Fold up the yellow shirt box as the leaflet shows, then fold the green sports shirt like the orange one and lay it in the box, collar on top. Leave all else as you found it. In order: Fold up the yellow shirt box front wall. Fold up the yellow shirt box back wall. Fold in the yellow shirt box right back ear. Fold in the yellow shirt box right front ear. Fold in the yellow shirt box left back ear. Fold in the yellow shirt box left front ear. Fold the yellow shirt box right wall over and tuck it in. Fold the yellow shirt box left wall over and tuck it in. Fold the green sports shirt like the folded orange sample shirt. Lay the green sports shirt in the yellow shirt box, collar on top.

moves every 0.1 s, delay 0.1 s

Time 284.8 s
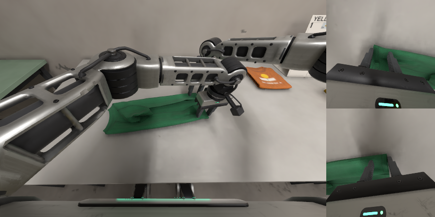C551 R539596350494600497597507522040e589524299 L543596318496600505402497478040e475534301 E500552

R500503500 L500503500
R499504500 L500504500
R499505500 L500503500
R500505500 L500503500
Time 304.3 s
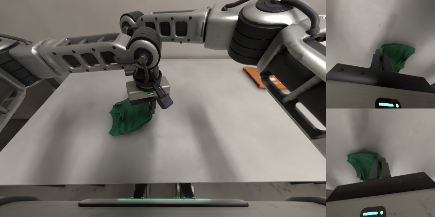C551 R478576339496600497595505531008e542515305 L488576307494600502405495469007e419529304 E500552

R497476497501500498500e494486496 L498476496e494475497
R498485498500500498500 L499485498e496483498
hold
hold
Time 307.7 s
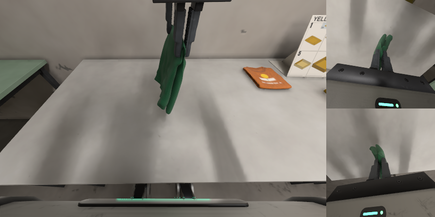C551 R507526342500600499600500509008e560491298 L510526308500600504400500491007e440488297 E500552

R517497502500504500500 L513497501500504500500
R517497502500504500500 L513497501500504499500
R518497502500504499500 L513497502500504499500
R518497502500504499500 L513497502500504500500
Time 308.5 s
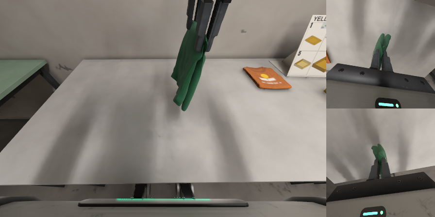C551 R520524343500600498600500500008e570491296 L520524309500600504400500501007e451488296 E500552

L500500500
hold
hold
hold
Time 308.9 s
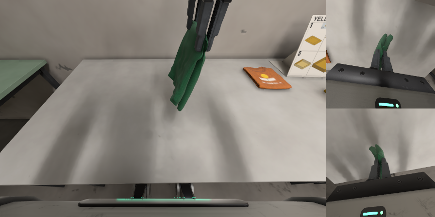C551 R520524343500600498600500499008e570490296 L520524309500600504400500501007e451488296 E500552

hold
hold
hold
hold
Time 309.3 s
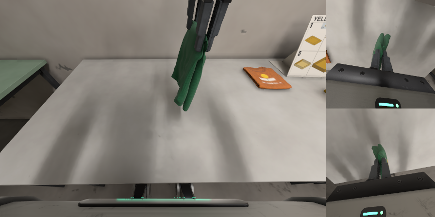C551 R520524343500600498600500499008e570490296 L520524309500600504400500501007e451488296 E500552

hold
hold
hold
hold
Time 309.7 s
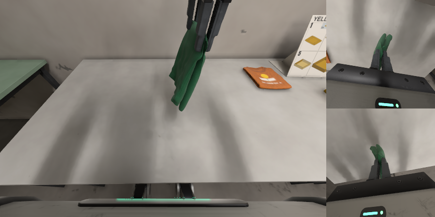C551 R520524343500600498600500499008e570490296 L520524309500600504400500501007e451488296 E500552

hold
hold
hold
hold
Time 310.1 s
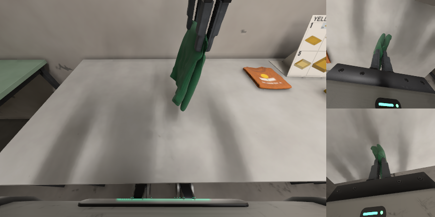C551 R520524343500600498600500499008e570490296 L520524309500600504400500501007e451488296 E500552

hold
hold
hold
hold
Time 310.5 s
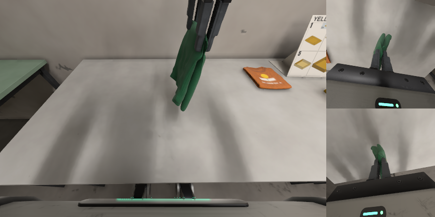C551 R520524343500600498600500499008e570490296 L520524309500600504400500501007e451488296 E500552

hold
hold
hold
hold
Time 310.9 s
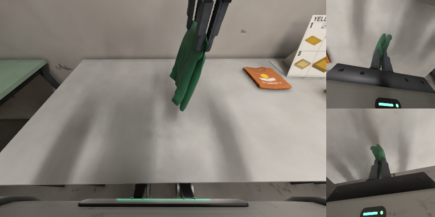C551 R520524343500600498600500499008e570490296 L520524309500600504400500501007e451488296 E500552

hold
B499500497
B497500491
B495500484
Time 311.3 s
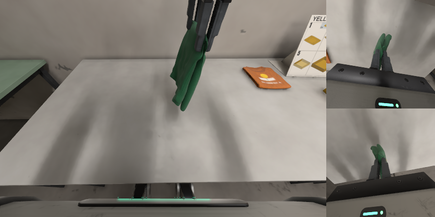C551 R520524343500600498600500499008e570490296 L520524309500600504400500501007e451488296 E500552

B492500478
B490500471
B488500465
R501499500 L501500499 B486501459
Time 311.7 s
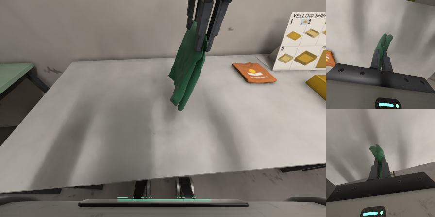C551 R520524343500600498600500499008e569490297 L520524309500600504400500501007e450488296 E500552

B484501453
B483501447
R501500499 B481501442
B479501437
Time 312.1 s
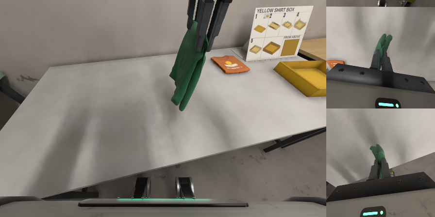C551 R521524343500600498600500499008e569490298 L520524309500600504400500501007e449488296 E500552

B478501433
L501499500 B476502429
B475502426
L500500499500501500500 B474502423
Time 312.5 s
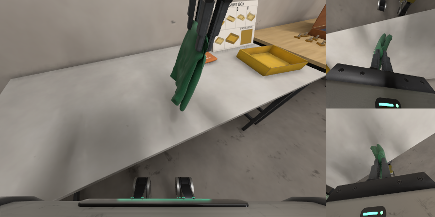C551 R521524343500600498600500499008e569490299 L520524309500600504400500501007e449488296 E500552

L500500499 B474502421
B473502419
R500500500 B473502418
B472502417
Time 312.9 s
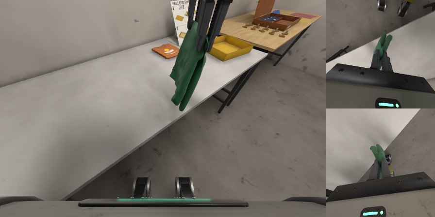C551 R521524343500600498600500499008e568490299 L520524309500600504400500501007e449488296 E500552

B472502416
B472502417
B473502418
B473502419
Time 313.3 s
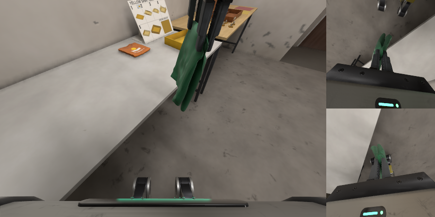C551 R521524343500600498600500499008e568491299 L520524309500600504400500501007e449488296 E500552

B474502421
B475502424
B476502427
B477502431
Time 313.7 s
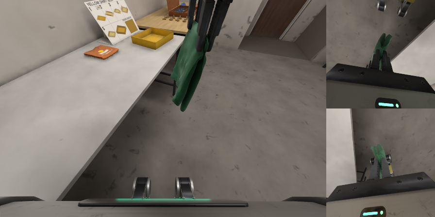C551 R521524343500600498600500499008e569491299 L520524309500600504400500501007e449488296 E500552

B478501435
B480501439
B481501444
R499500501 B483501449
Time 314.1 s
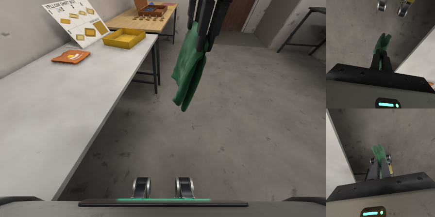C551 R521524343500600498600500500007e569491298 L520524309500600504400500501007e450488296 E500552

L499500500 B485500454
B487500460
B489500467
R499500500 B491501474
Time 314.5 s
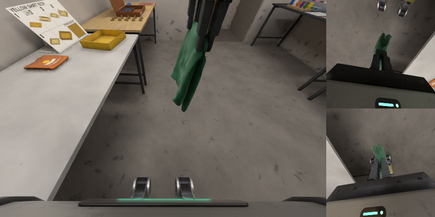C551 R521524343500600498600500500007e569490297 L520524309500600504400500501007e450488296 E500552

L499500500 B493500480
B495500486
B498500493
R499500500
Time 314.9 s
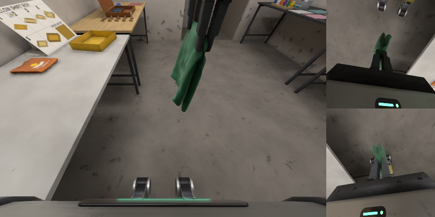C551 R521524343500600498600500500007e570491296 L520524309500600504400500501007e451488296 E500552

hold
hold
hold
hold
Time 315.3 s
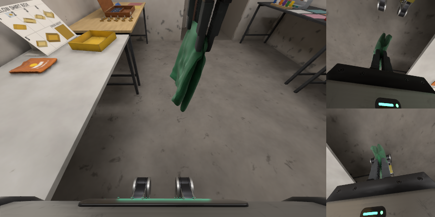C551 R520524343500600498600500499007e570490296 L520524309500600504400500501007e451488296 E500552

hold
hold
hold
hold
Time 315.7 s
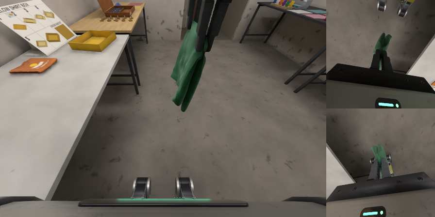C551 R520524343500600498600500499007e570490296 L520524309500600504400500501007e451488296 E500552

hold
hold
hold
hold
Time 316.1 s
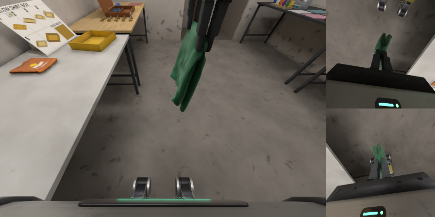C551 R520524343500600498600500499007e570490296 L520524309500600504400500501007e451488296 E500552

hold
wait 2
B501500500
B504500500
B509500500
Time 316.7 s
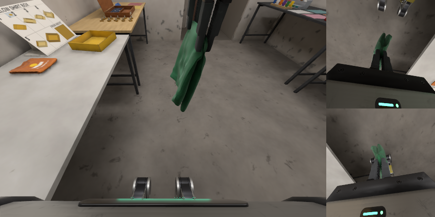C551 R520524343500600498600500499007e570490296 L520524309500600504400500501007e451488296 E500552

B513500500
B518500500
B523500500
B528500499
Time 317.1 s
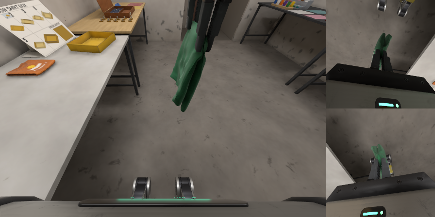C551 R520524343500600499600500499007e570490295 L520524309500600504400500501007e451488295 E500552

B532500499
B536500500
B540500500
B543500499
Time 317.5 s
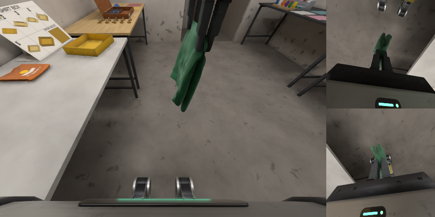C551 R520524343500600498600500499007e570490294 L520524309500600504400500501007e451488294 E500552

B547500499
B551500499
B555500499
B558500499
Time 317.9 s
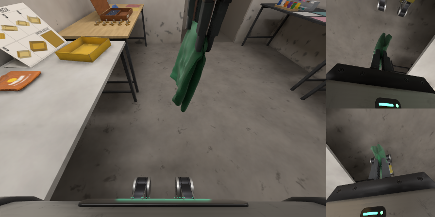C551 R520524343500600498600500499007e570490293 L520524309500600504400500501007e451488293 E500552

B561500500
B563500500
B565500499
B567500499
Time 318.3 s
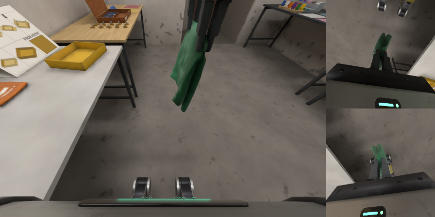C551 R520524343500600498600500499007e570490292 L520524309500600504400500501007e451488293 E500552

B569500499
B571500499
B573500499
B574500499
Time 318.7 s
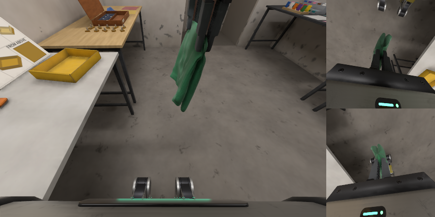C551 R520524343500600498600500499007e570490292 L520524309500600504400500501007e451488292 E500552

B574500499
B574500499
B574500499
B574499499
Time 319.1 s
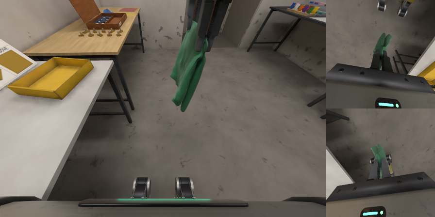C551 R520524343500600498600500499007e570490292 L520524309500600504400500501007e451488292 E500552

B573499499
B572500499
B571500499
B570500499
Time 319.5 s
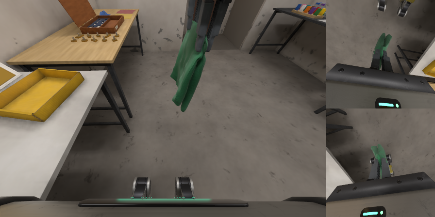C551 R520524343500600498600500500007e570490292 L520524309500600504400500501007e451488292 E500552

B568500499
B566500499
B563500499
B561500499
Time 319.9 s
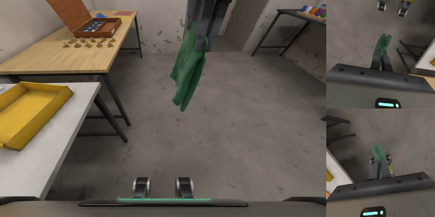C551 R520524343500600498600500499007e570490292 L520524309500600504400500501007e451488293 E500552

B558500499
B555500499
B552500499
B548500499
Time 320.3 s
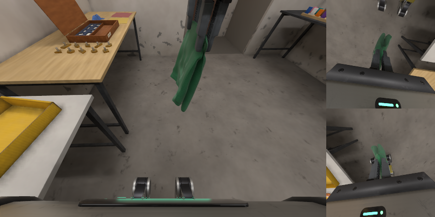C551 R520524343500600498600500499007e570490293 L520524309500600504400500501007e451488293 E500552

B544500500
B541500500
B537500499
B532500499
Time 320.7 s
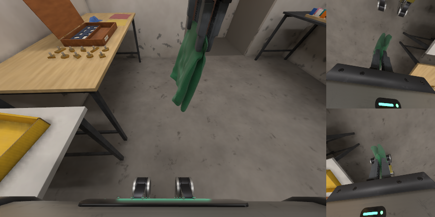C551 R520524343500600498600500499007e570490294 L520524309500600504400500501007e451488294 E500552

B527500500
B523500500
B519500500
B515500500
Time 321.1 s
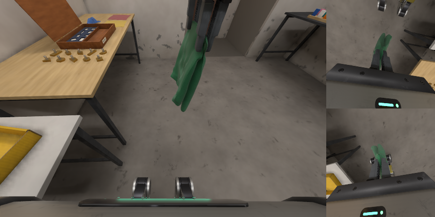C551 R520524343500600498600500499007e570490295 L520524309500600504400500501007e451488295 E500552

B510500500
hold
B501500502
B500500507
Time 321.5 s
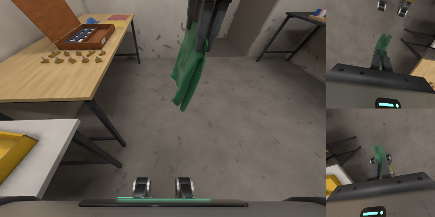C551 R520524343500600498600500499007e570490296 L520524309500600504400500501007e451488296 E500552

B501500514
B502500522
R499500500 B503500529
L499500500 B503500536
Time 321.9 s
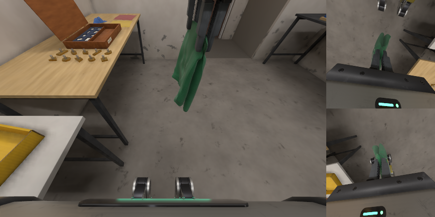C551 R520524343500600498600500499007e571490295 L520524309500600504400500501007e452488297 E500552

B503500542
B503500548
R499500500 B504500554
B504500559
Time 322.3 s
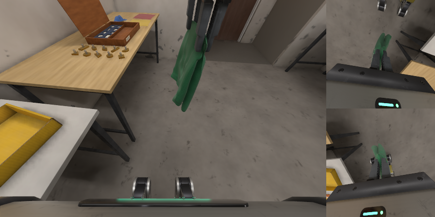C551 R520524343500600498600500499007e572490294 L520524309500600504400500501007e452488297 E500552

B505501564
B505501568
L499500500 B505500572
B505500576
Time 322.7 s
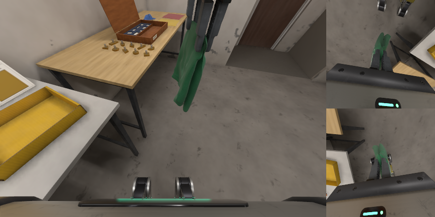C551 R520524343500600498600500499007e572490294 L520524309500600504400500501007e453488297 E500552

L500500500500499500500 B506500579
R499500500500499500500 B506501581
B506501582
B505500582
